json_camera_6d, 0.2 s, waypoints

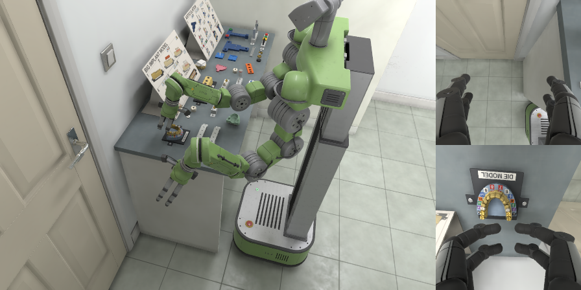R -241 -88 1485, -29 63 72, -17 70 -69, 20, tips 19 -18 131, 18 18 131, -18 17 131, -18 -18 131. L -173 147 1191, -47 52 71, 27 -68 68, 126, tips 18 74 147, 18 -74 147, -18 -74 147, -18 74 147. Base. Camera 1085, 3 -70 -71
{"right": {"position": [-0.241, -0.088, 1.485], "rotation": [0.941, 0.324, 0.096, -0.171, 0.701, -0.692], "gripper": 0.020, "thumb": [0.019, -0.018, 0.131], "index": [0.018, 0.018, 0.131], "middle": [-0.018, 0.017, 0.131], "ring": [-0.018, -0.018, 0.131]}, "left": {"position": [-0.173, 0.147, 1.191], "rotation": [-0.840, -0.511, -0.185, 0.266, -0.684, 0.679], "gripper": 0.126, "thumb": [0.018, 0.074, 0.147], "index": [0.018, -0.074, 0.147], "middle": [-0.018, -0.074, 0.147], "ring": [-0.018, 0.074, 0.147]}, "base": [0.000, 0.000, 0.000]}

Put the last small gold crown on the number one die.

{"right": {"position": [-0.216, -0.095, 1.476], "rotation": [0.936, 0.341, 0.089, -0.188, 0.697, -0.692], "gripper": 0.047, "thumb": [0.019, -0.033, 0.133], "index": [0.018, 0.035, 0.134], "middle": [-0.018, 0.034, 0.134], "ring": [-0.018, -0.035, 0.134]}, "left": {"position": [-0.172, 0.147, 1.191], "rotation": [-0.839, -0.511, -0.185, 0.266, -0.683, 0.680], "gripper": 0.126, "thumb": [0.018, 0.074, 0.147], "index": [0.018, -0.074, 0.147], "middle": [-0.018, -0.074, 0.147], "ring": [-0.018, 0.074, 0.147]}, "base": [0.000, 0.000, 0.000]}
